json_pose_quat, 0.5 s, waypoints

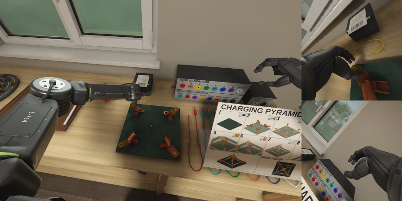R 511 -290 371, 58 27 -76, 69 32 64, 28, tips 13 19 105, 20 59 105, 5 60 105, -8 34 55, -18 33 50. L 626 183 42, 1 0 -100, -87 -50 -1, 36, tips 20 -14 105, 20 -63 105, 6 -63 105, -8 -34 56, -18 -33 50. Base. Head 8 48. Camera 132 8 629, 66 9 -74, 14 -99 0
{"right": {"position": [0.511, -0.290, 0.371], "rotation": [0.183, 0.506, 0.791, 0.290], "gripper": 0.028, "thumb": [0.013, 0.019, 0.105], "index": [0.020, 0.059, 0.105], "middle": [0.005, 0.060, 0.105], "ring": [-0.008, 0.034, 0.055], "little": [-0.018, 0.033, 0.050]}, "left": {"position": [0.626, 0.183, 0.042], "rotation": [0.003, -0.866, 0.500, -0.003], "gripper": 0.036, "thumb": [0.020, -0.014, 0.105], "index": [0.020, -0.063, 0.105], "middle": [0.006, -0.063, 0.105], "ring": [-0.008, -0.034, 0.056], "little": [-0.018, -0.033, 0.050]}, "base": [0.000, 0.000, 0.000], "head": [0.139, 0.837]}

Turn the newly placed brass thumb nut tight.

{"right": {"position": [0.511, -0.289, 0.371], "rotation": [0.184, 0.506, 0.791, 0.289]}, "left": {"position": [0.622, 0.187, 0.041], "rotation": [0.003, -0.866, 0.500, -0.002], "gripper": 0.024, "thumb": [0.013, -0.016, 0.105], "middle": [0.006, -0.063, 0.106], "little": [-0.018, -0.033, 0.049]}, "base": [0.000, 0.000, 0.001], "head": [0.142, 0.837]}
